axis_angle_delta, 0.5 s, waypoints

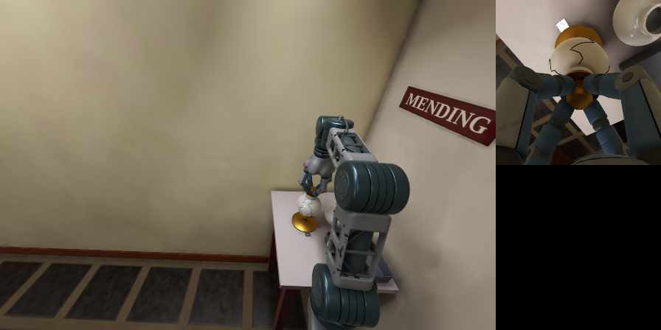R 591 -59 206, 0 0 -100, -97 -24 0, 21, tips 0 -19 156, 20 0 157, 0 21 157, -20 0 157. Base. Camera 29 169 691, 83 5 -56, 6 -100 0

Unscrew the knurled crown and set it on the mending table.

position: 0.0 0.0 0.1; rotation: 0.01 0.00 1.00 52.0; gripper: 0.6; thumb: 0.0 2.5 -1.6; index: -4.0 0.0 -2.9; middle: 0.0 -4.1 -3.0; ring: 3.9 0.0 -2.9
base: 0.0 0.0 0.0
